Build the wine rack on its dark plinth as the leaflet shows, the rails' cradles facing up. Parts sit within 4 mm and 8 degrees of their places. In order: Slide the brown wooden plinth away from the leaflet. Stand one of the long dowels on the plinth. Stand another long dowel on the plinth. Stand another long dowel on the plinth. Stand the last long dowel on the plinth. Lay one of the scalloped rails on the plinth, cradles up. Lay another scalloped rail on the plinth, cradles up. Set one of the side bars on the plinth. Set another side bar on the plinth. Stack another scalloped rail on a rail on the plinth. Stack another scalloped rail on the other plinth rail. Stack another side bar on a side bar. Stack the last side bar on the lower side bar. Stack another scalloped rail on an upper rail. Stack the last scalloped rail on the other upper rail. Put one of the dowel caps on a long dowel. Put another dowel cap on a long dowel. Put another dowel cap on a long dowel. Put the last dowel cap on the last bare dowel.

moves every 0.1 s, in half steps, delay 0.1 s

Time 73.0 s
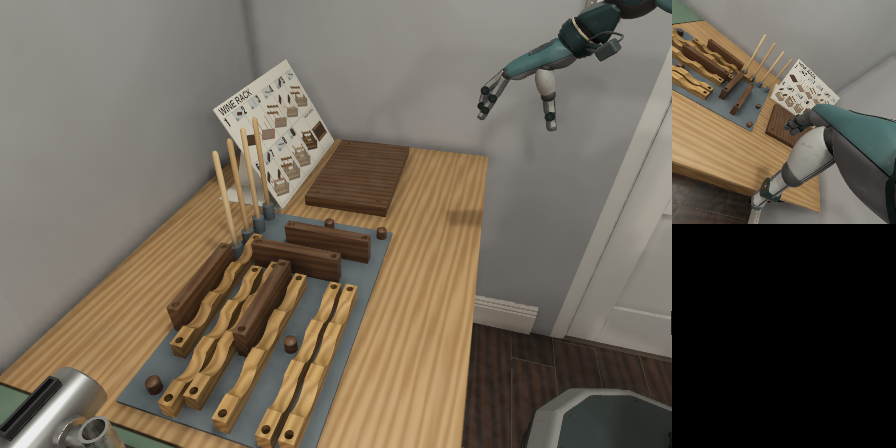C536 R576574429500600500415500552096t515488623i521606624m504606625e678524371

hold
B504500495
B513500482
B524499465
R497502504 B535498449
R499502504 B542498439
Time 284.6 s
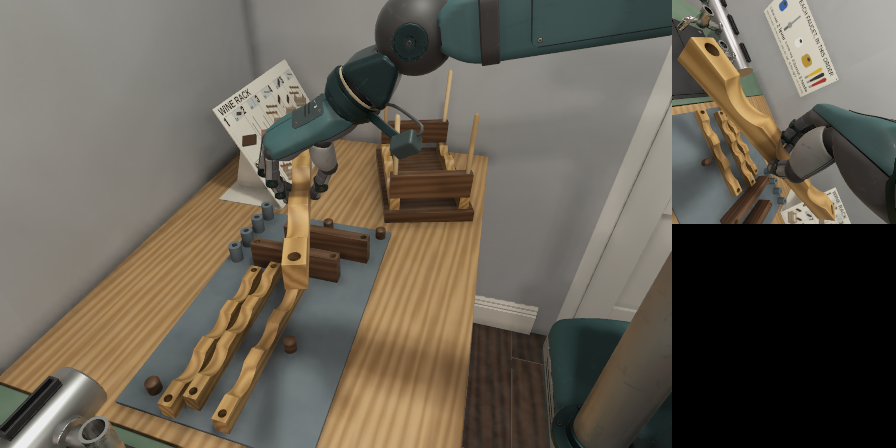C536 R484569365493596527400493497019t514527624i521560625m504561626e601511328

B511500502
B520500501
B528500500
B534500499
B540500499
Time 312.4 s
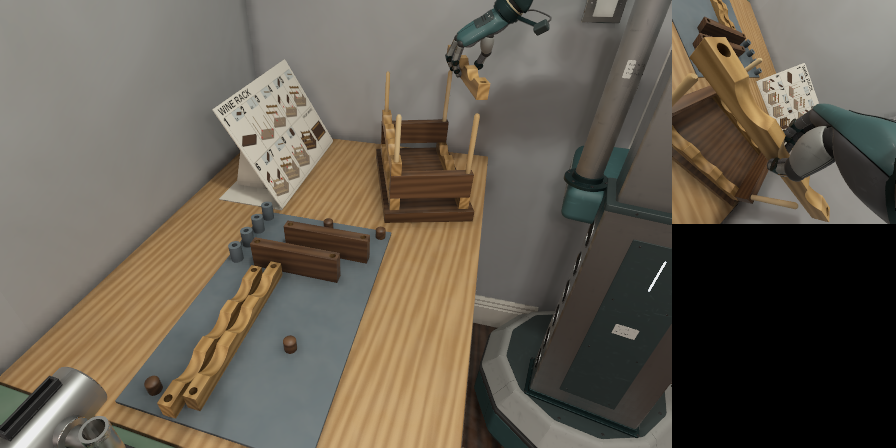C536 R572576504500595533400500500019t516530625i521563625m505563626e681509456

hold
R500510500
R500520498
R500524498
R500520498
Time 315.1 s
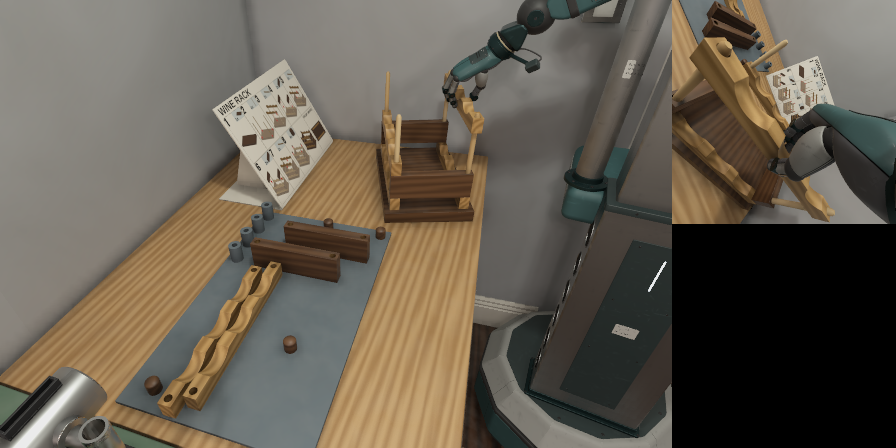C536 R572596504500595533400500500018t516530625i521563625m505563626e676509458

R502570500
R500574500
R500568500
R500558498
R502542498
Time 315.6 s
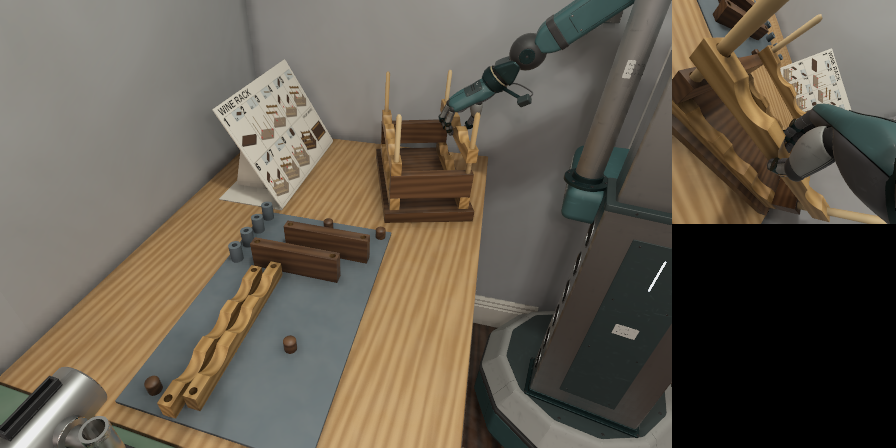C536 R573616504500594533400500500018t516530625i521563625m505563626e666511463

R500528498
R500514498
hold
hold
hold
R500500500t501512497i500493498m500495498
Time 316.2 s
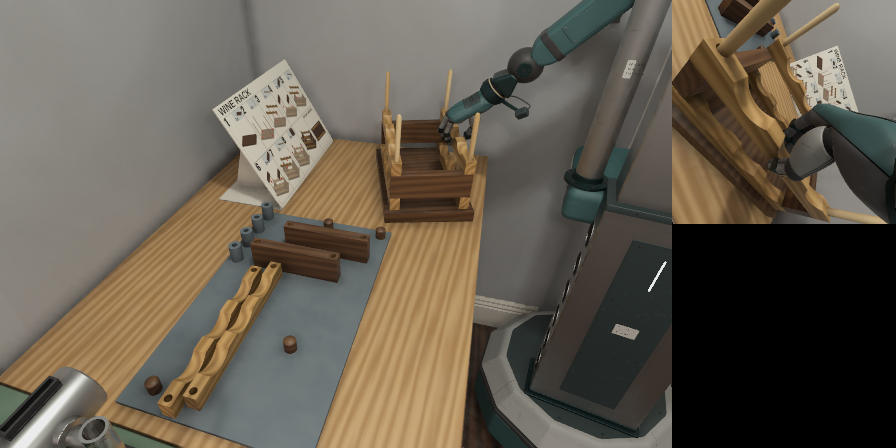C536 R573620504500594533400500499019t516529625i521563625m505563626e663512464

Rt499500500i500499500m500499500
Rt500498500i500502500m500502500
Rt500496500i500504500m500504500
Rt500492499i500509499m500510499
Ri500508500
Rt500496500i499505501m500505500
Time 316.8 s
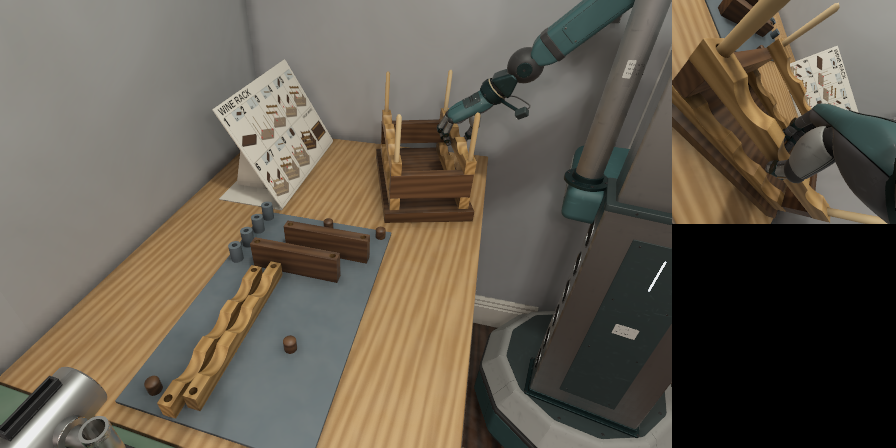C536 R573620504500594533400500499029t516524625i522568625m505568626e663512464

Ri499501500
R500488500t500501500
R500468500
R500444500500500500500
R500422500
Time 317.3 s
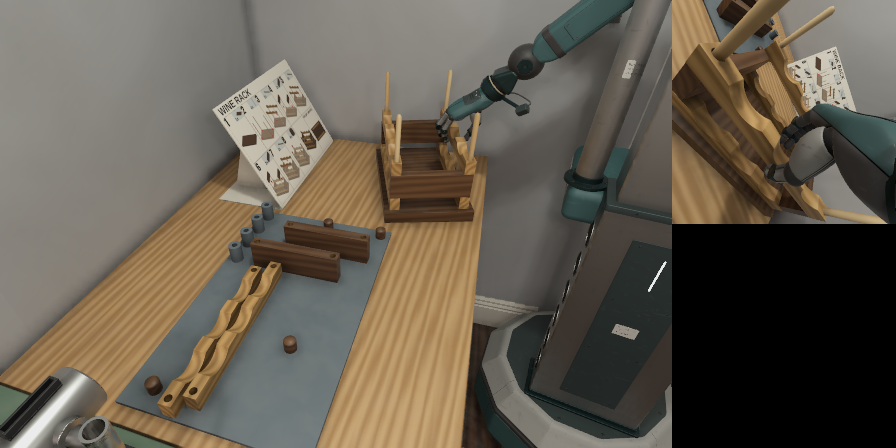C536 R573617504500594533400500499037t516521624i521572625m505573626e665511463

R500406500
R502398500
R502394500
R500394500
R500404500
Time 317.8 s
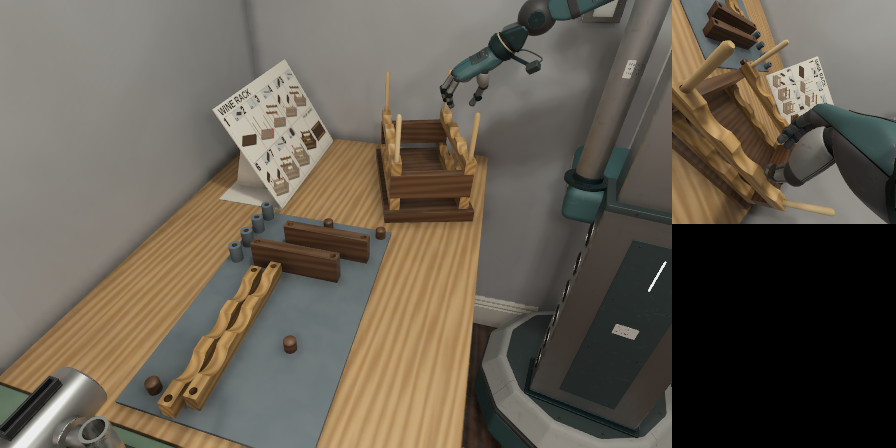C536 R573589504499594533400500499037t516521624i521572625m505573626e679509457

R500424502
R500450502
R500478500
hold
hold
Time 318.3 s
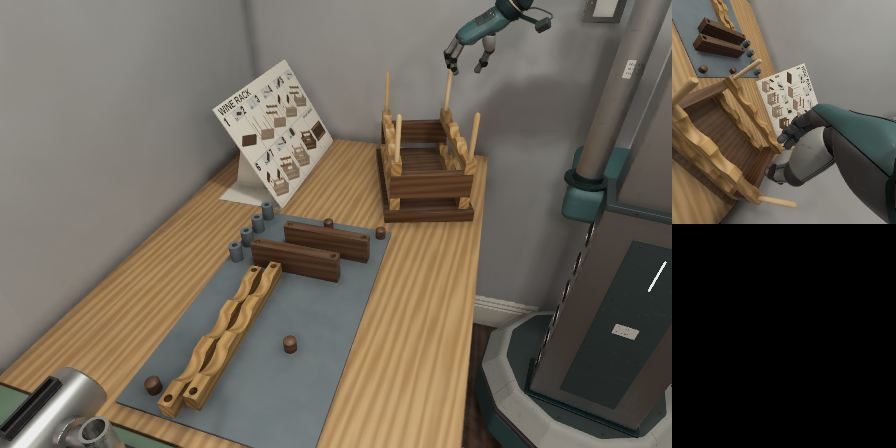C536 R573575504500594533400500499037t516521624i521572625m505573626e682509456

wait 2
B496500504
B485500515
R498500498 B470499531
R497500493 B456498545
B448498553
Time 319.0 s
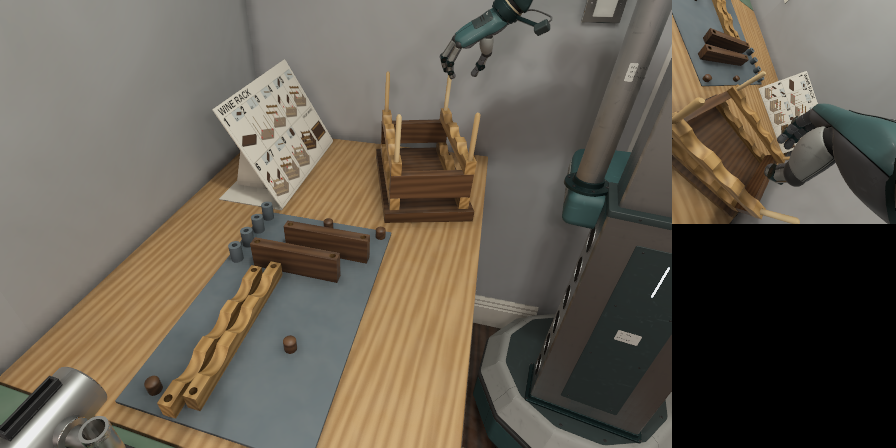C536 R567575494498595532400500495037t516521624i521572625m505573626e678509450

B445497555
B448497553
B456498543
B469499529
B485500514
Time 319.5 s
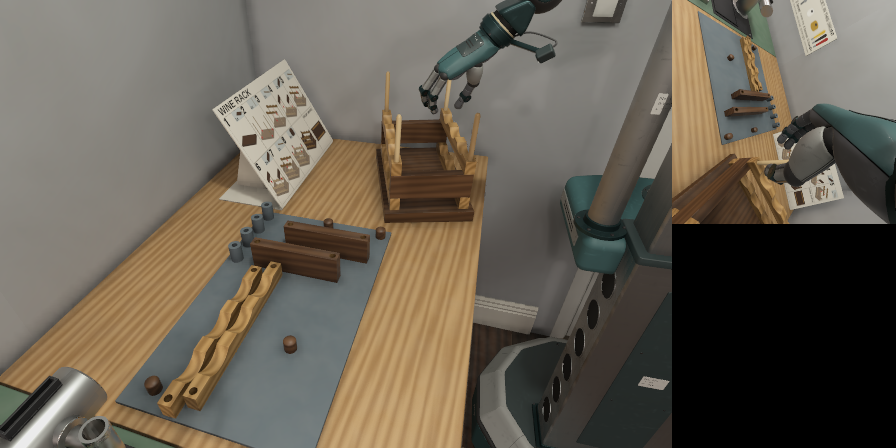C536 R548575445492594532403500476037t516521624i521572625m505573626e666509425

R501500504 B493500502
B488500496
B477500493
B466500491
B456500488
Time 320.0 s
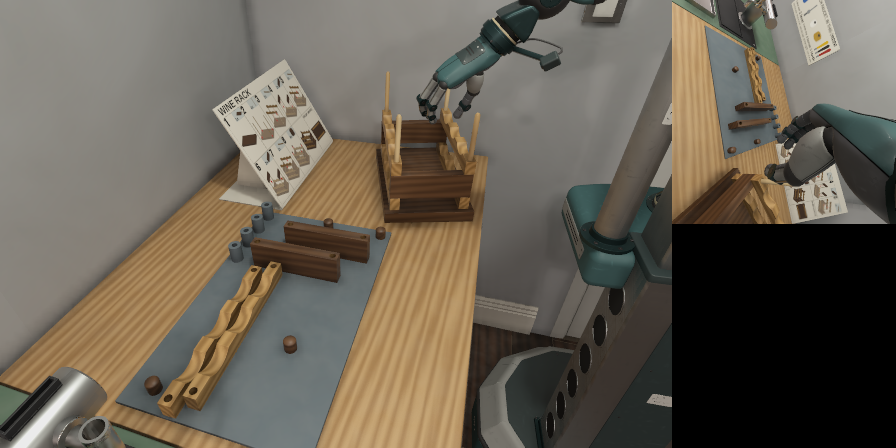C536 R546575434491594532403500474037t516521624i521572625m505573626e663509413

B448500486
B442501484
B437501482
B434501483
B433501483
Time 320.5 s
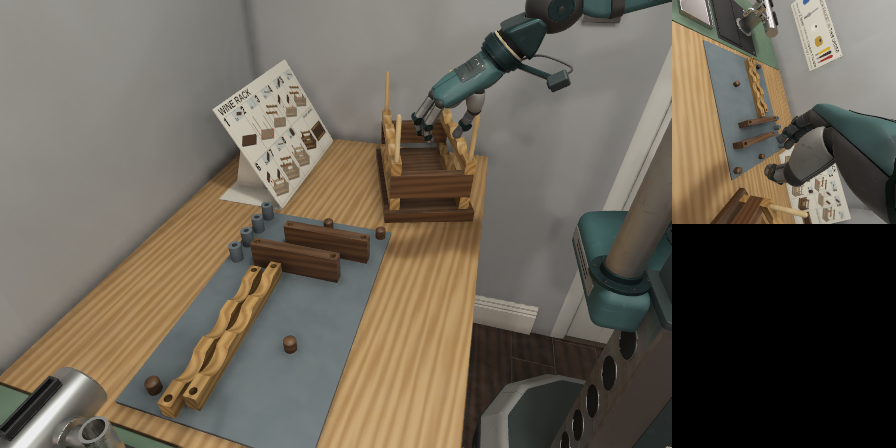C536 R541575414493594532402500479037t516521624i521572625m505573626e657509389

B434501483
B437501483
R500500502 B442501485
B447501487
B455501489
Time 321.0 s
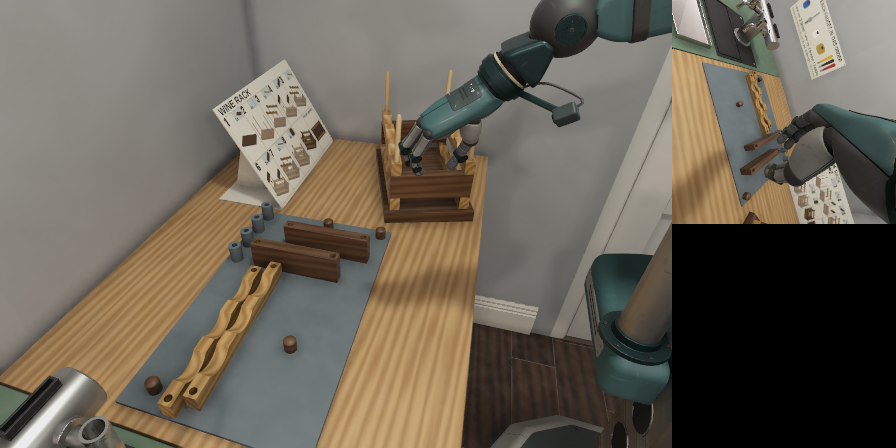C536 R532575386495594533401500486037t516521624i521572625m505573626e645509350

B464500491
B475500494
B485500496
hold
hold
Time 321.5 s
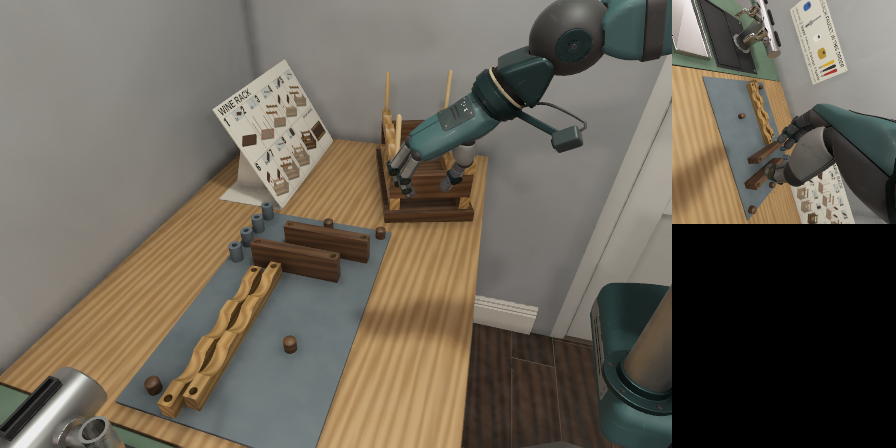C536 R528575375496594533401500489037t516521624i521572625m505573626e641509339

hold
hold
hold
hold
R494508511494508501500t500496500i500504500m499503499
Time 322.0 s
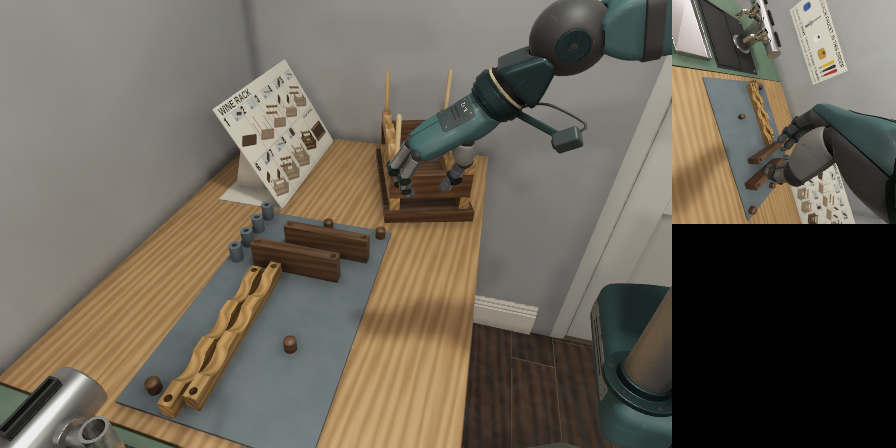C536 R528575375496594533401500489037t516521624i521572625m505573626e641509339

R487518522488518500500
R479524531484526500500m500503500
R478526535482530501500
R478528537482530501500
R478530539482530501500
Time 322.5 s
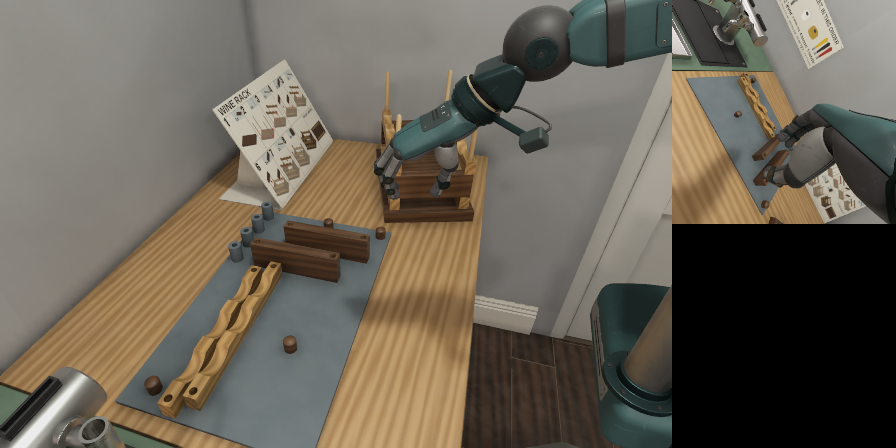C536 R524580380501598522400499506044t515518624i521576625m504576625e634509342

R476530539482532501500
R478530539482532501500
R480530539481532503500
R478530539481532503500
R478530539482530501500
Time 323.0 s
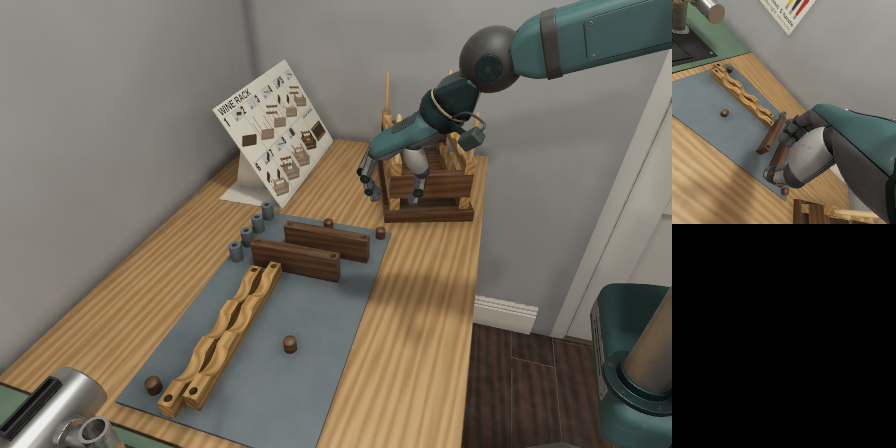C536 R517588390504600503406502535044t515517624i521576625m504576625e622512348

R480532539484530502500
R480532539483532504500
R480530539483532504500
R480532539483532504500
R480532539483532504500
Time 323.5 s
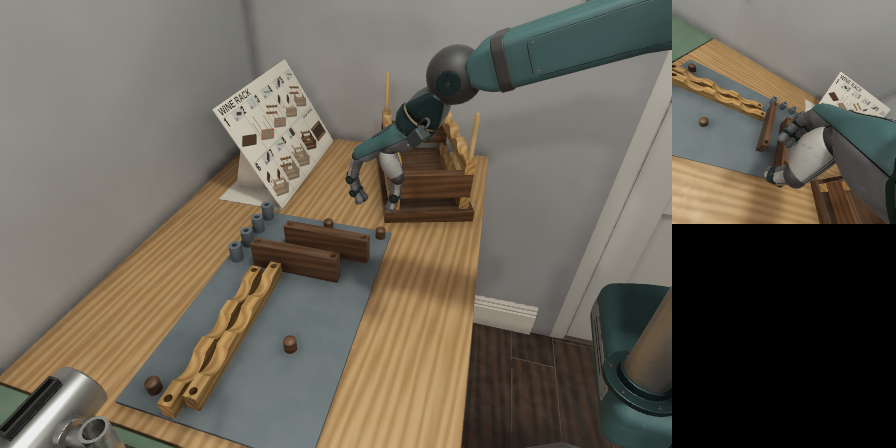C536 R511596399500599485421509560044t515517624i521576625m504576625e612516355

R478532539483532504500
R478532539484532502500
R480532539484532502500
R480532539485532504500
R480532539485532504500
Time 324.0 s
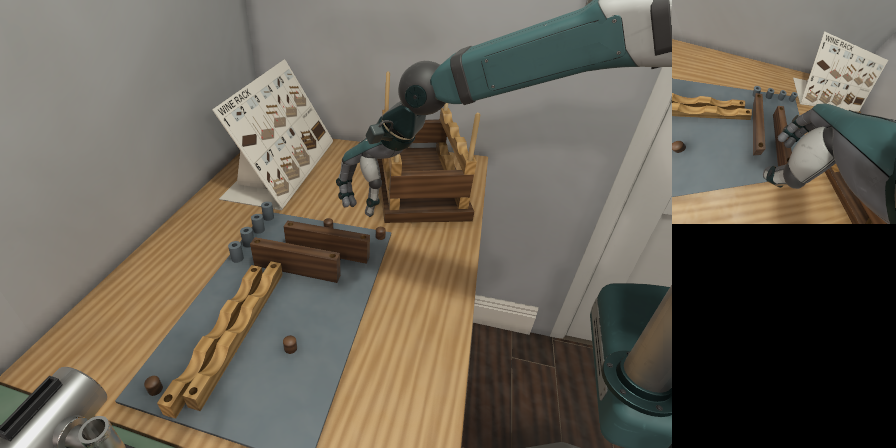C536 R504606410490595469445521581044t515517624i521576625m504576625e600525364

R480532539485534504500
R480532539485534504500
R480532539486532502500
R480534539486532502500
R478534539486534502500
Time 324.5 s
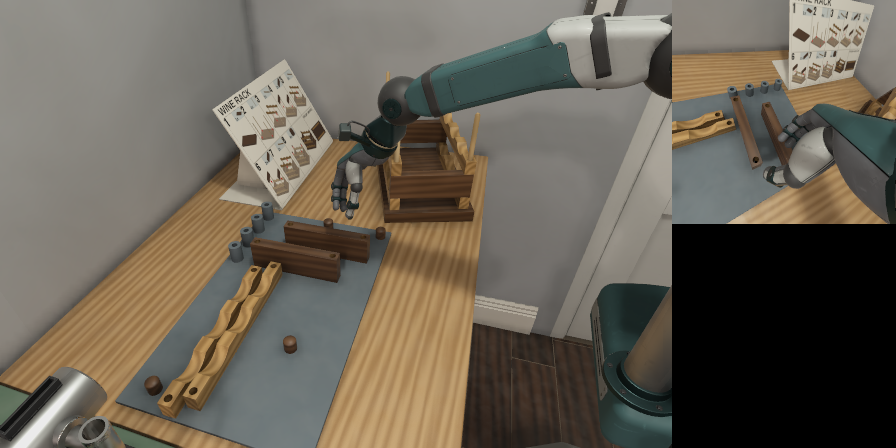C536 R498614419479590461468531589044t515517624i521576625m504576625e594532370

R478534537486534502500
R480534537486534502500
R480534539488534502500
R478532537488532502500
R481528532490528502500
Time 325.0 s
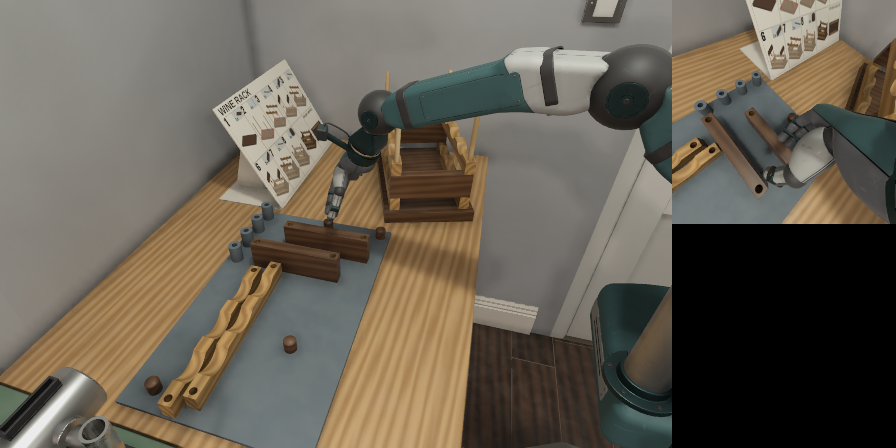C536 R491624430463583458500545589044t515517624i521576625m504576625e584547379

R488522525494520501500
R494510513496512501500
hold
hold
hold
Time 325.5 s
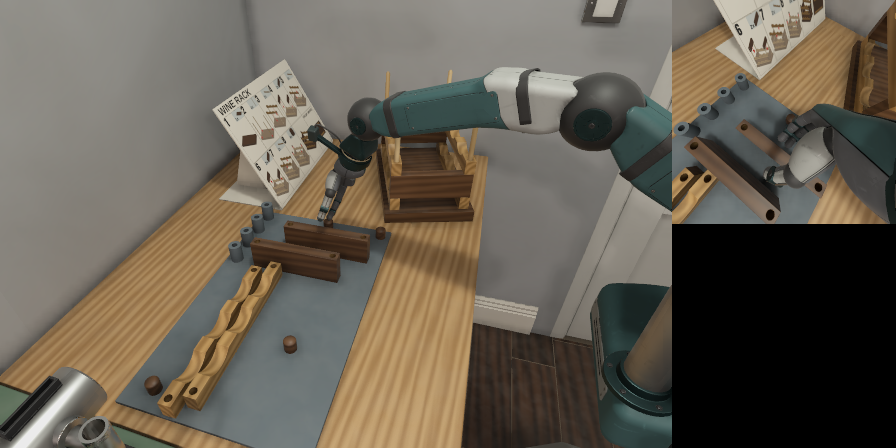C536 R488628434457580459511550586044t515517624i521576625m504576625e582552381

R502522500
R502544500
R502550500
R502546500
R502542500
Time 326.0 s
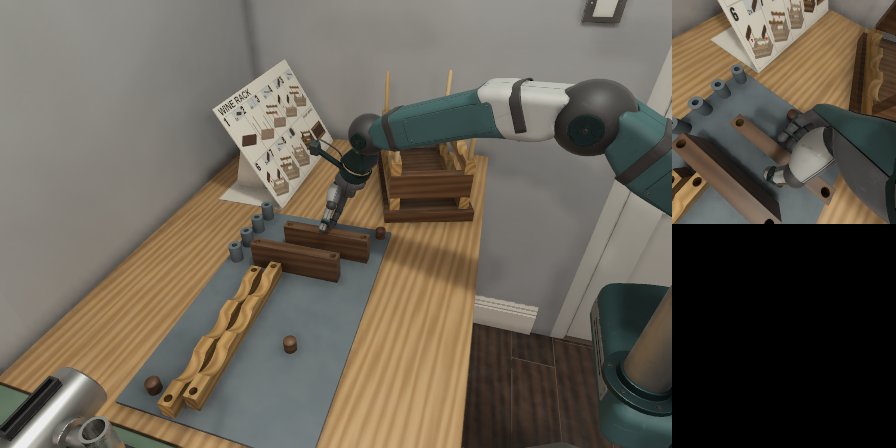C536 R488636434457580459511550586044t515517624i521576625m504576625e581554382

R502538500
R500522500
R500506500
hold
Rt500506500i500496500m500495500
hold
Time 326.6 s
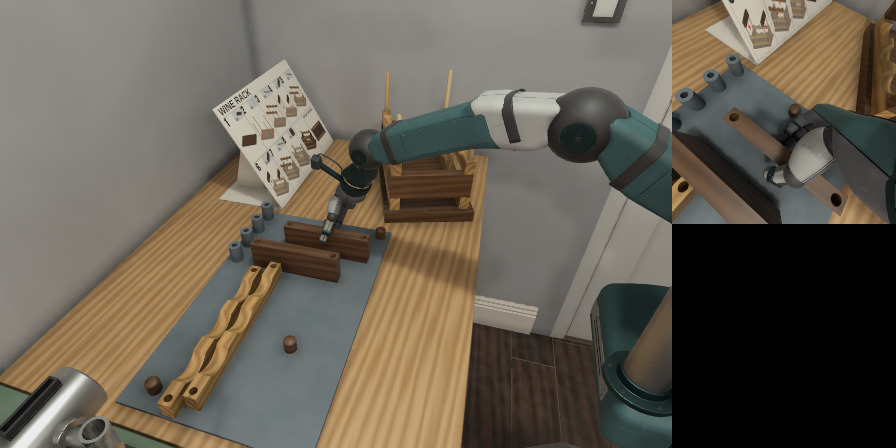C536 R488642434457580459511549586044t515517624i521576625m504576625e580557382

Ri500496500m500495500
Rt500504500i500496500m500495500
Rt499503500m500495500
Rt499500500i500496500m500495500
Rt500498500i500497500m500500499
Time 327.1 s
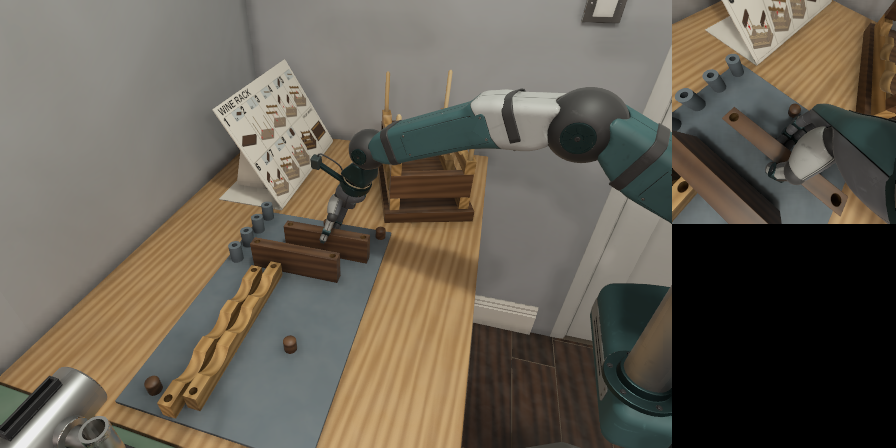C536 R488642435457580459511549586031t515522624i521568625m504568626e580557382

Ri500496500m500500499
Rt500501500i500501501m500499500
Rt500510498i500496499m500496499
Rt501519496i500490497m500493498
Rt502523493i500486495m500491497
Rt502518495i500487496m500492497
Rt502518495i499486496m500491497
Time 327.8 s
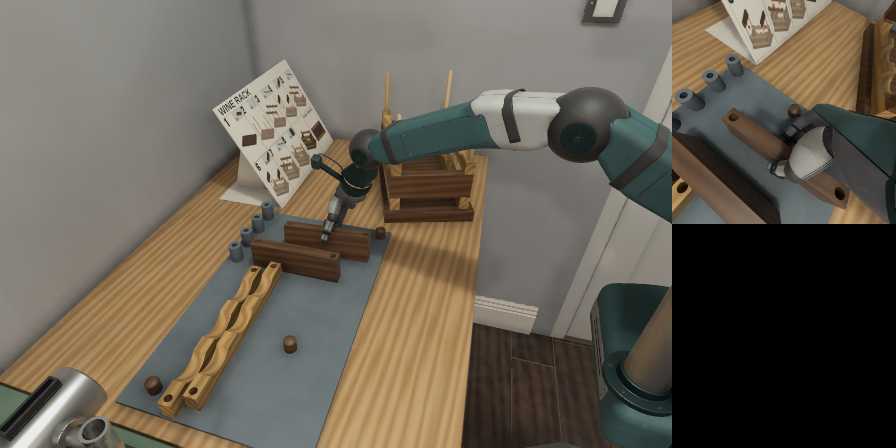C536 R488643435457580459511549586022t516529623i521565624m504566625e580557382

Rm500491497
Rt501519494
hold
R500496498
R500476502
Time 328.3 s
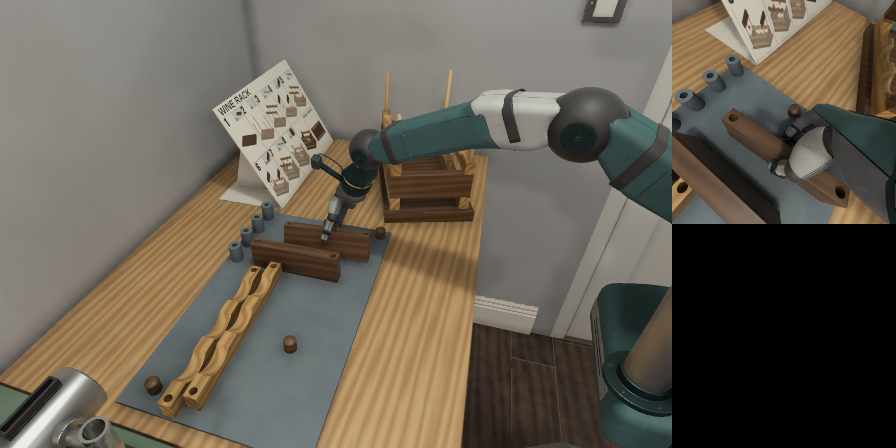C536 R488642435457580459511549586021t515529624i520565625m504565624e580557382

R501450504
R501434506t502519494i500486496m500491498
R503430507
R505430509500500500500
R508430511502500500500
